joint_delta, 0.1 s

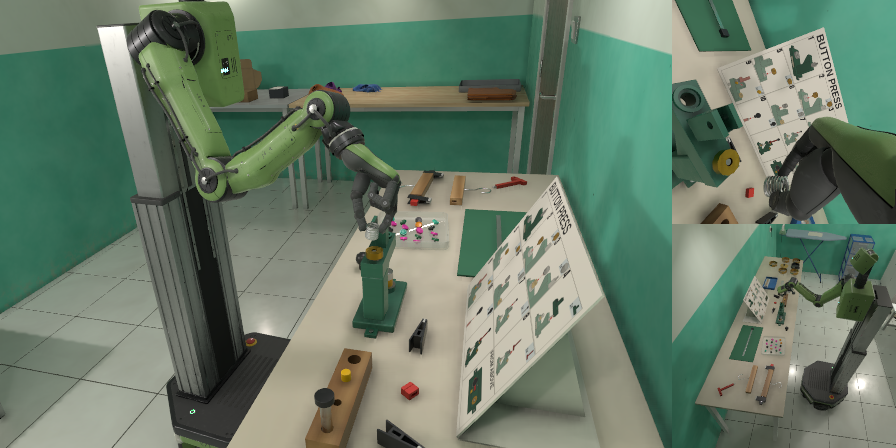R joints 29 17 98 -88 -30, 600 -333 230, 3 -54 -84, 96 25 -13, 8, tips 15 30 124, 16 63 126, 7 45 63, -10 43 56. Torso joints 818. Base. Camera 832 -1058 574, -35 84 -41, 93 36 -6

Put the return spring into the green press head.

R536443511447439492t502516495i502486495m500500500r500500500 B500500500
